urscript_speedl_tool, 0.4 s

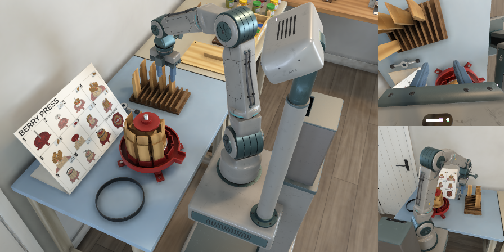R -93 920 1126, 0 100 -1, 84 -1 -54, 53. Base. Camera 1146, 0 73 68, 100 0 0

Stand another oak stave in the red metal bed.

speedl(in_tool([0.146, -0.106, 0.033, 0.01, 0.00, 1.87]), a=5)
rq_move(132)
set_base([0.000, 0.000, 0.000])
